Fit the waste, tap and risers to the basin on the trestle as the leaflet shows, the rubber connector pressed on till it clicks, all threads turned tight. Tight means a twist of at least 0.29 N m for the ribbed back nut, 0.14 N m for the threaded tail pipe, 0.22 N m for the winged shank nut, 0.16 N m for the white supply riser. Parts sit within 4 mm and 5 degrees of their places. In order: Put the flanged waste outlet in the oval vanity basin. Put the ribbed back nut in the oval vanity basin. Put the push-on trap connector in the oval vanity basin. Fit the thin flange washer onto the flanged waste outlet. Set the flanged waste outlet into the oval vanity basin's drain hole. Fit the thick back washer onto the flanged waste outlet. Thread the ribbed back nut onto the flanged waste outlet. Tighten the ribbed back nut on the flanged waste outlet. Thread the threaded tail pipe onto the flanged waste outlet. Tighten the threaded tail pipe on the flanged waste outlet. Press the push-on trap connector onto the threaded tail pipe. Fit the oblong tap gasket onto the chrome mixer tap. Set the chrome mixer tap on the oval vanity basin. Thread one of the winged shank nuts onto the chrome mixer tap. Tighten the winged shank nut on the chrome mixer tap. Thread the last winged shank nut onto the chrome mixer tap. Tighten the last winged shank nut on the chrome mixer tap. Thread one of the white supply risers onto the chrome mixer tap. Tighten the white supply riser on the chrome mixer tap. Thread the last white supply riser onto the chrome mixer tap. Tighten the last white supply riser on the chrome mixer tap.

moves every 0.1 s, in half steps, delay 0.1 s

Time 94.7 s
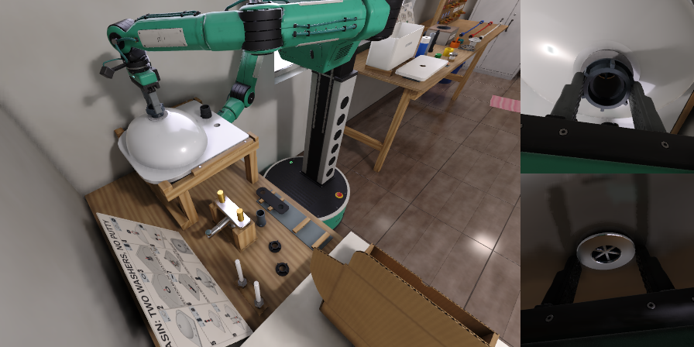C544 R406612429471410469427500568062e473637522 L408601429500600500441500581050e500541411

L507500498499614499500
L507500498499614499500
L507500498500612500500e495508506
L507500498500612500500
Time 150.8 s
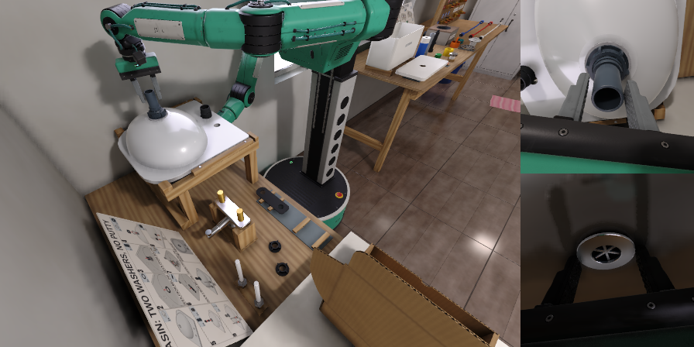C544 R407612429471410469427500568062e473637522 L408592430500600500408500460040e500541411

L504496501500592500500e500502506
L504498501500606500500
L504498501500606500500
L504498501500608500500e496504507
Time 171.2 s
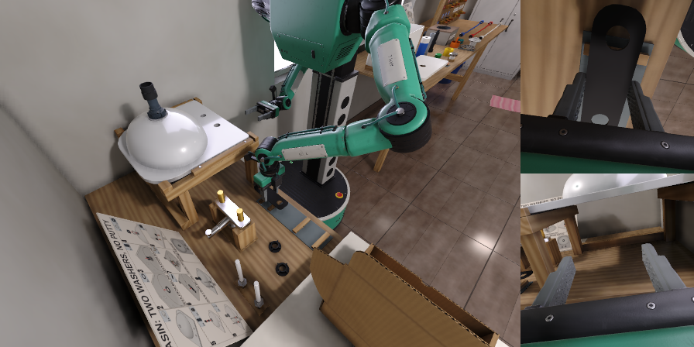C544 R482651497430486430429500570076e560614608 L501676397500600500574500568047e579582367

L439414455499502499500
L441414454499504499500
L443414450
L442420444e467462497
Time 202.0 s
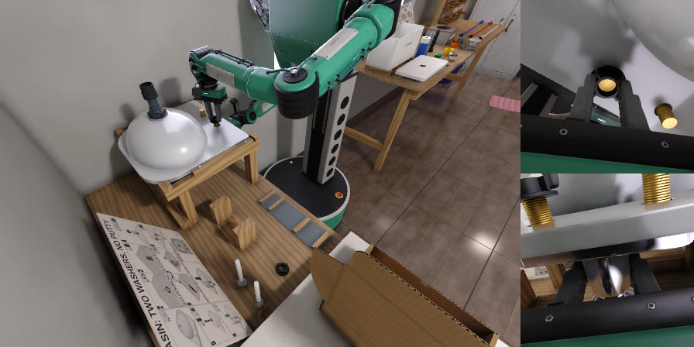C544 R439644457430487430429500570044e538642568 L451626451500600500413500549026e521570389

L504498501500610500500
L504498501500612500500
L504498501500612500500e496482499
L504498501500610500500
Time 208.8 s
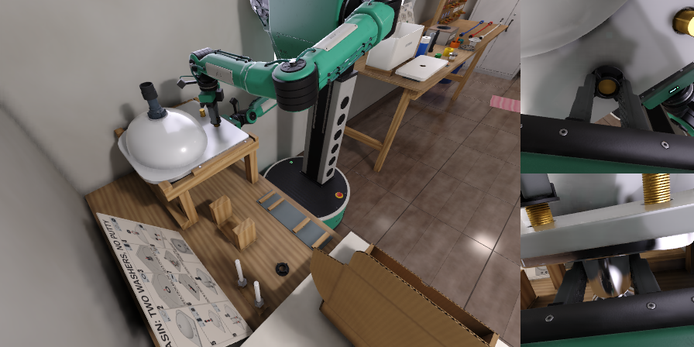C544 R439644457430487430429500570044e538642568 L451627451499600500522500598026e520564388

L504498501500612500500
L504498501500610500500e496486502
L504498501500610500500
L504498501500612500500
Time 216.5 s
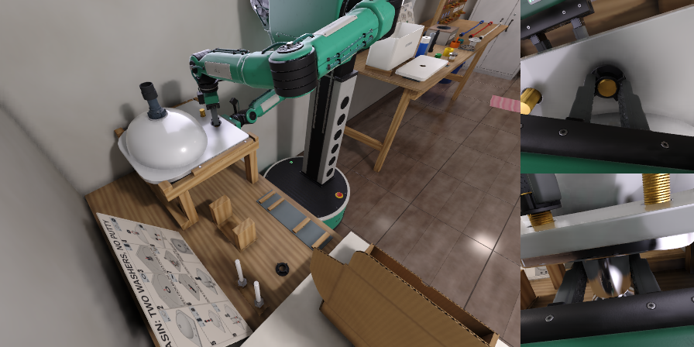C544 R439644457430487430429500571044e537642568 L451628451499600500527500404026e518557389

hold
L504498501
L503496503500500500500
L501496501500492500500
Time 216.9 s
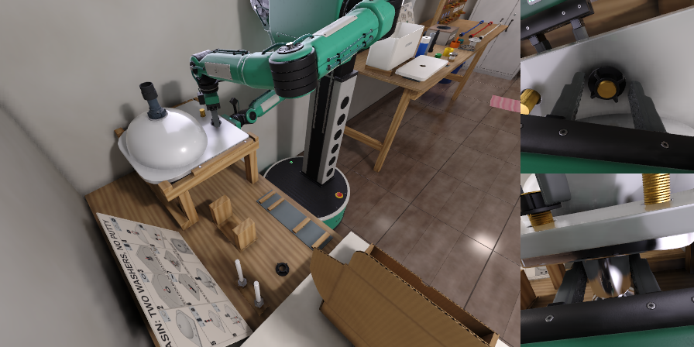C544 R439644457430487430429500570044e537642568 L451629451500600500527500404050e518557389

L501496501500452500500
L503496500500410500500
L504498501500392500500e499506501
L503498503500390500500
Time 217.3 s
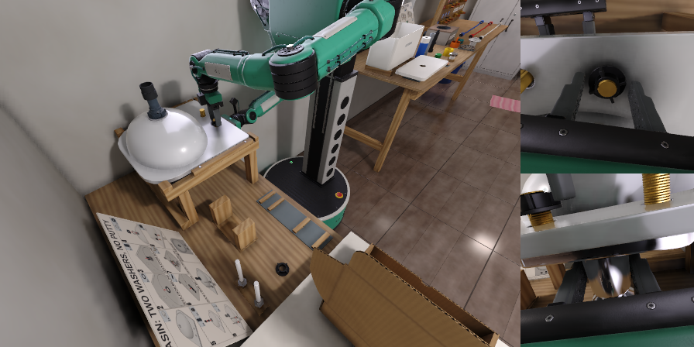C544 R439644457430487430429500570044e537642568 L451628451500600500560500420050e519559389

L503496503500390500500
L503496500499388499500
L503498500499390499500e501512501
L503498503500390500500
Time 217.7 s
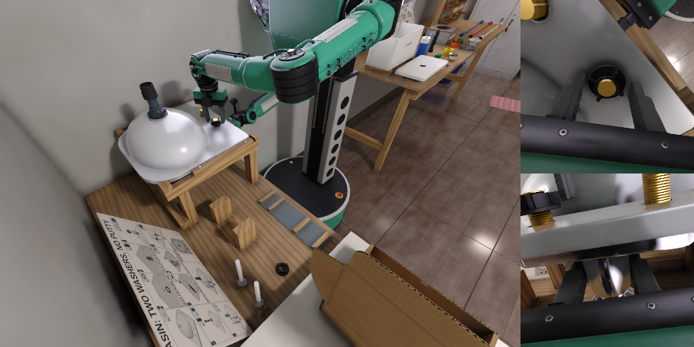C544 R439644457430487430429500570044e537642568 L451628451500600500600500492050e519561389

L503498503499388501500e503512500
L504498501499388501500
L503496503500390500500e503514500
L503498503500390500500
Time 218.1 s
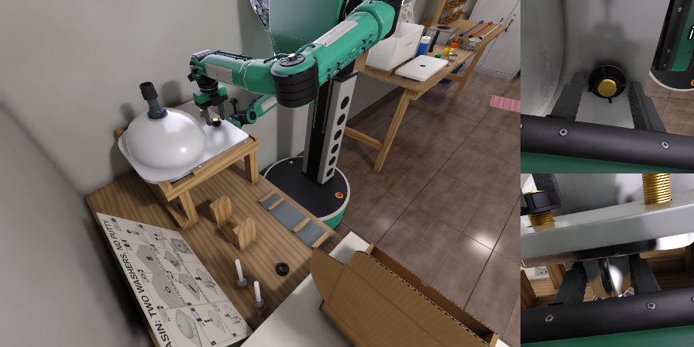C544 R439644457430487430429500571044e537642568 L451628451499600500571501570050e519563389

L503498503500390500500e500512503
L504498501500388500500
L504496501500390500500
L504498501500390500500
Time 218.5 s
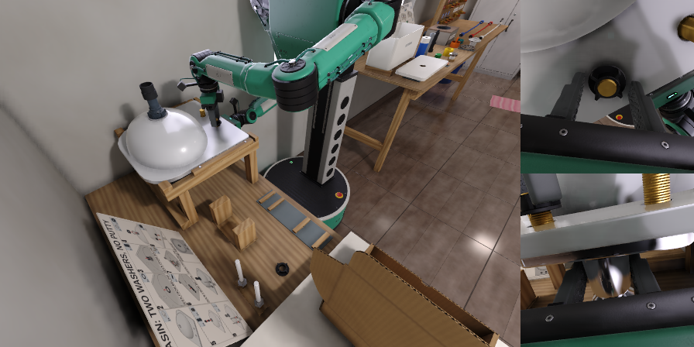C544 R439644457430487430429500571044e537642568 L451628451500600500505500600050e520566389

L501498501500388500500e503518503
L503498503500390500500
L503496503500390500500e504518501
L504498501500388500500
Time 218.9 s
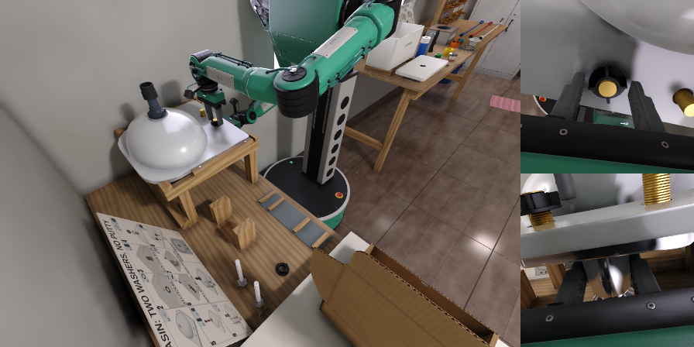C544 R439644457430487430429500571044e537642568 L451628451500600500421500561050e521571389

L503498500499390501500
L503498503500398500500e502516504
L503496503500436500500
hold
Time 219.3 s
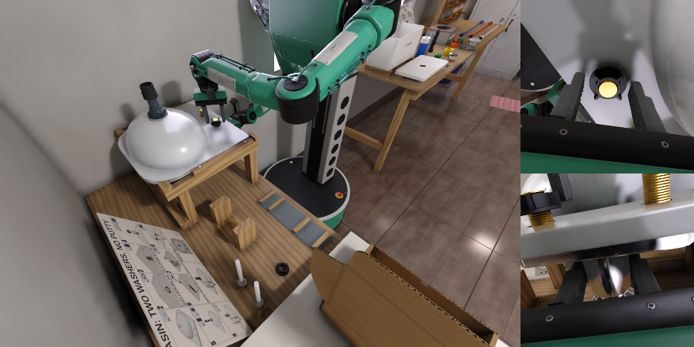C544 R439644457430487430429500571044e537642568 L451628451500600500402500482050e521575390

hold
hold
L503498503500500500470
hold
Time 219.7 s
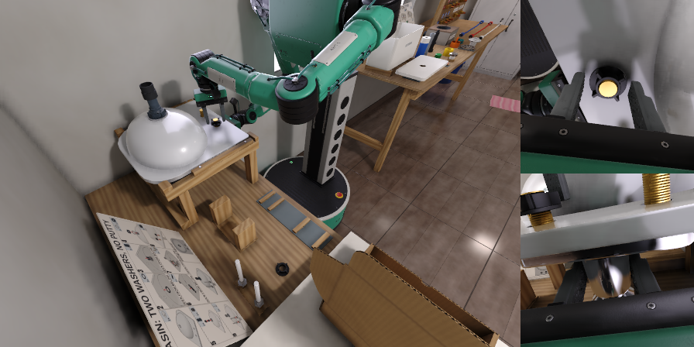C544 R439644457430487430429500571044e537642568 L451628451500600500404500473050e521575390

hold
hold
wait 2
L504498501500526500500
L504498501500572500500
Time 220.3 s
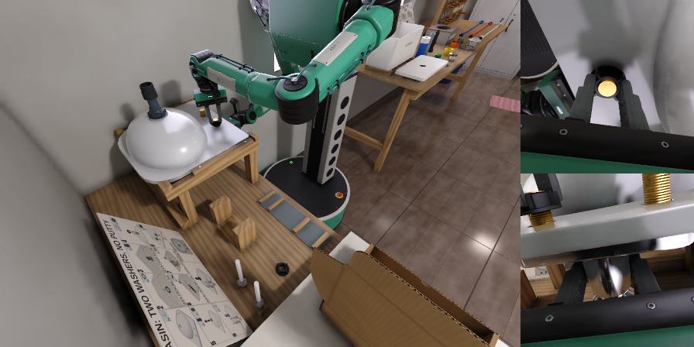C544 R439644457430487430429500570044e537642568 L451628451500600500404500473026e521575390

L504498501499602501500
L504498501500610500500e496476496
L504498501500610500500
L504498501500610500500
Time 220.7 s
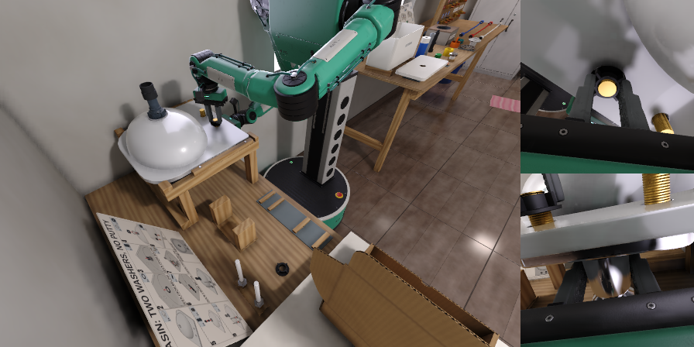C544 R439644457430487430429500570044e537642568 L451628451500600500404500530026e521572390

L504498501500612500500e497482497
L504498501500612500500
L504498501500610500500
L504498501500610500500e500484497
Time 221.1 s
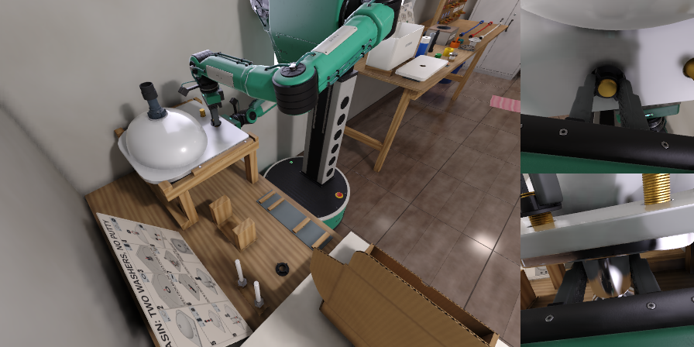C544 R439644457430487430429500570044e537642568 L451629451500600500470500595026e520568389

L504498501500610500500
L504498501500612500500
L504498501501612499500e494482500
L503498503501610499500
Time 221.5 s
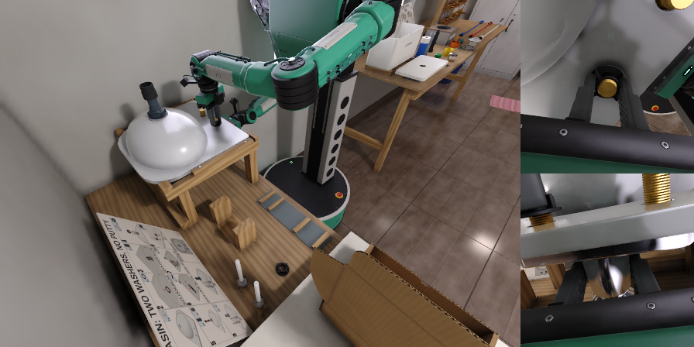C544 R439644457430487430429500570044e537642568 L451629451500600499552501585026e519564389

L503498503500610500500
L504498501500610500500
L504498501501612499500e496486502
L504498501501612499500
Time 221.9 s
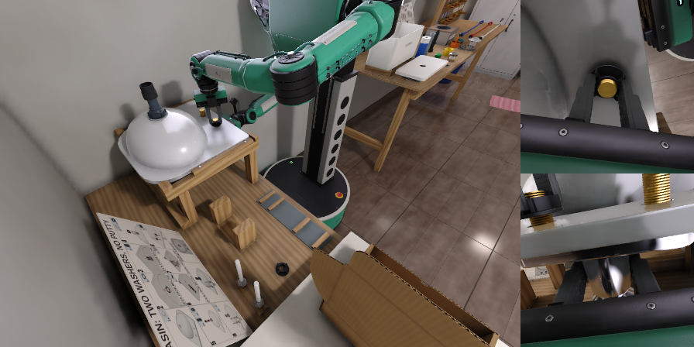C544 R439644457430487430429500570044e537642568 L451629451500600499599500517026e519561389

L504498501500610500500
L504498501500610500500e499492501
L504498501500612500500
L504498501500612500500
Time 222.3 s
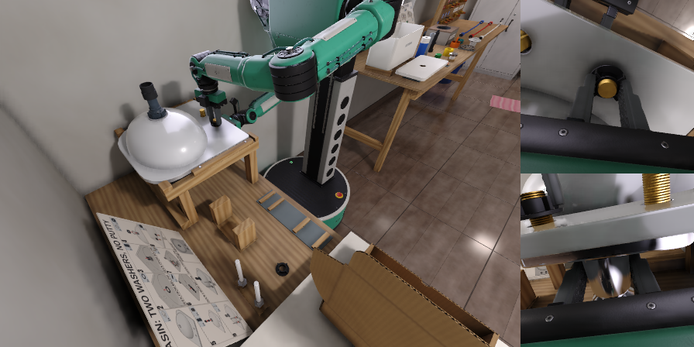C544 R439644457430487430429500570044e537642568 L451629451500600500577500436026e518559389

L504498501500584500500
L504498501500540500500e497492500
hold
hold
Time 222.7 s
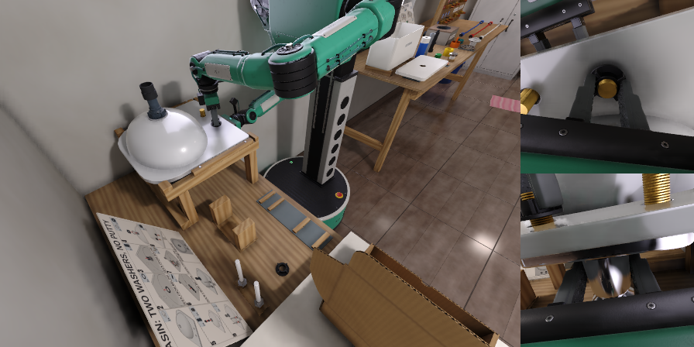C544 R439644457430487430429500570044e537642568 L451629451500600500528500404026e518557389

hold
L504498501500498500524
hold
hold
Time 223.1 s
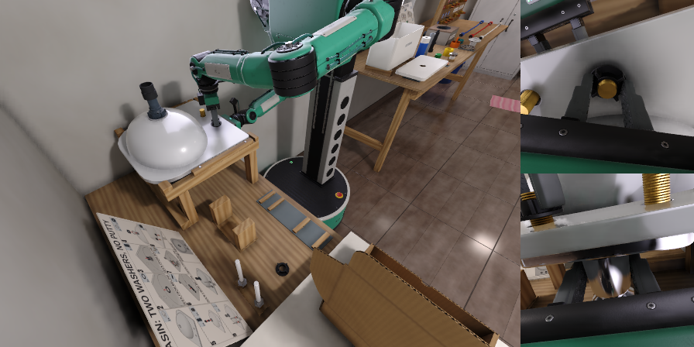C544 R439644457430487430429500570044e537643568 L451629451500600500527500404043e518557389

L503496500500500500500
L501496501500474500500
L501498501500428500500
L503498503500398500500
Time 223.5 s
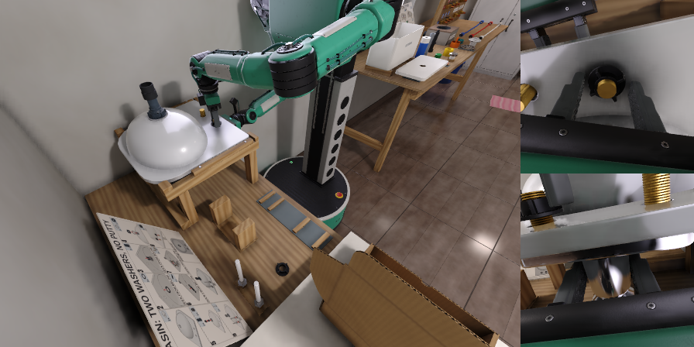C544 R439644457430487430429500570044e537643568 L451629451500600500542500409050e518557389

L504498501500390500500e503512500
L504498501500390500500
L501496501499390501500
L503498503499390499500e497506503
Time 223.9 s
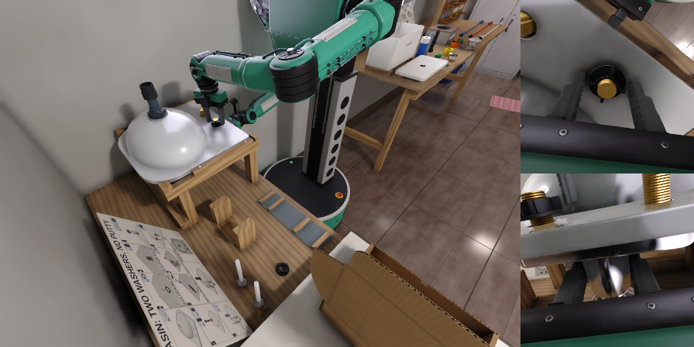C544 R439644457430487430429500570044e537642568 L451629451500600500592500461050e519560389

L504498501499390499500
L503498500500390500500
L504498501500388500500
L504496501500388500500
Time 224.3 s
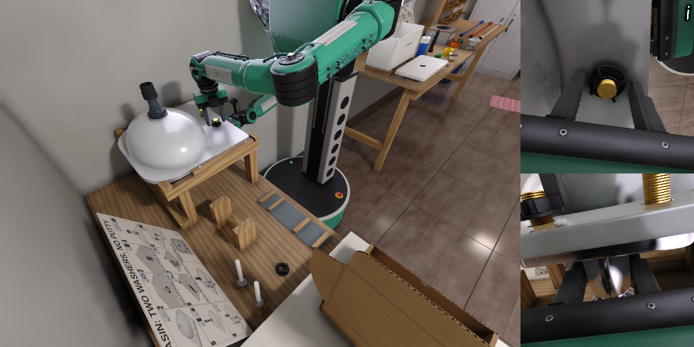C544 R439644457430487430429500570044e537642568 L451629451500600500585500553050e519562389

L503496503499390501500e501512501
L503498503499390501500
L503498503500388500500e500512503
L504498501500388500500
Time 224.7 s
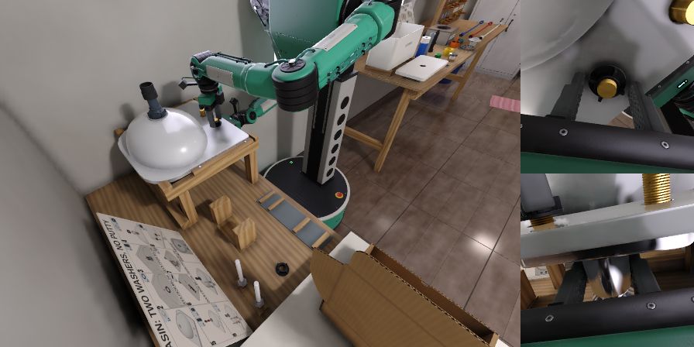C544 R439644457430487430429500570044e537642568 L451629451500600500526500597050e520566389

L504498501500390500500
L503498503500390500500
L501496501500390500500e503518503
L503498503500390500500
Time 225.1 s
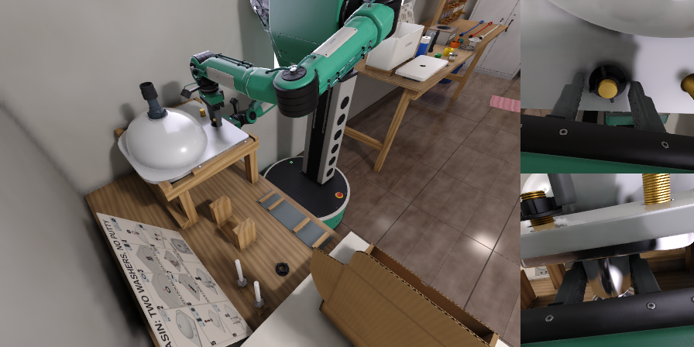C544 R439644457430487430429500570044e537642568 L451629451500600500444500583050e520570389

L503496500500390500500e503516503
L504498501500388500500
L503498503499388501500
L503498503499416501500
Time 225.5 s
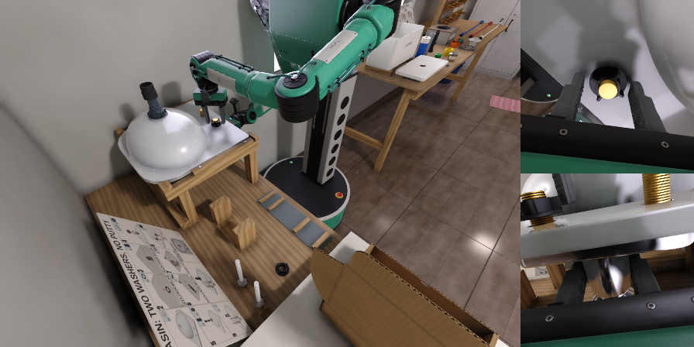C544 R439644457430487430429500570044e537642568 L451629451500600500400500501050e521574390

L504496501500462500500
L504498501500490500500
hold
hold
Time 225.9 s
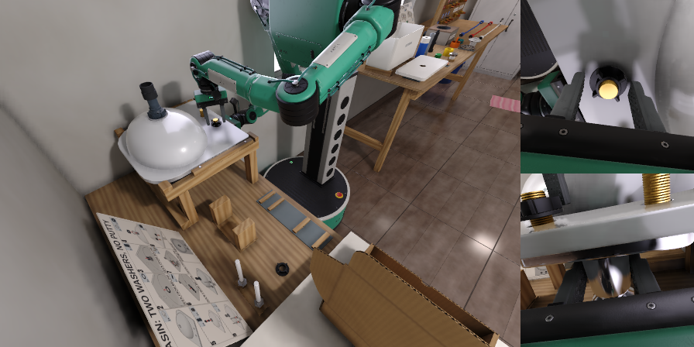C544 R439644457430487430429500571044e537642568 L451629451500600500404500472050e522577390

L501496501500502500470
hold
hold
hold
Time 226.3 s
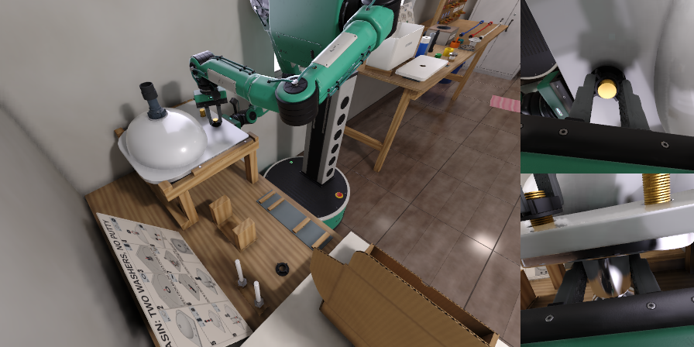C544 R439644457430487430429500571044e537642568 L451629451500600500404500473026e522577391

L504498501500524500500e497488497
L504498501500570500500
L504498501500602500500
L504498501500610500500e494476497
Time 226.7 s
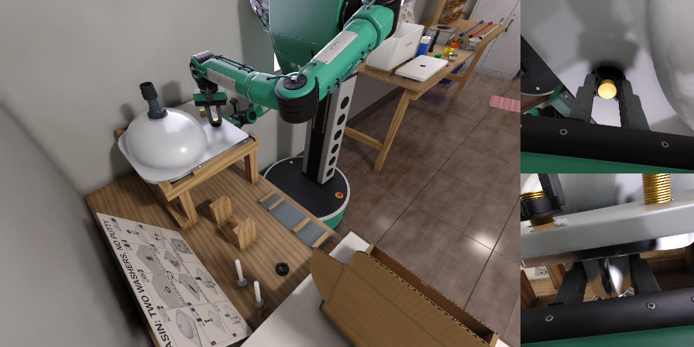C544 R439644457430487430429500570044e537642568 L451629451500600500400500509026e521574390

L504498501500610500500
L504498501500610500500
L504498501500612500500e497482497
L504498501500612500500
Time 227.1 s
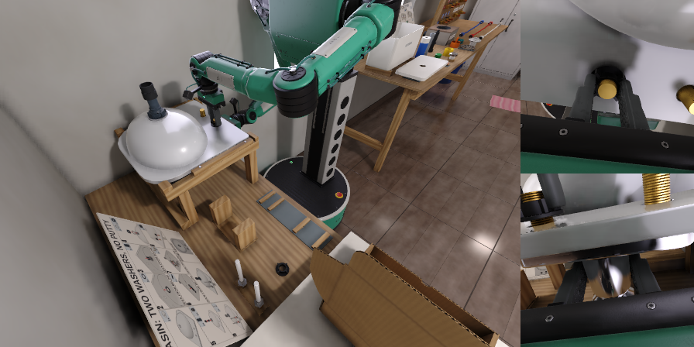C544 R439644457430487430429500570044e537642568 L451629451500600500433500574026e520570389

L504498501500612500500
L504498501500610500500e496480499
L504498501500610500500
L504498501500612500500
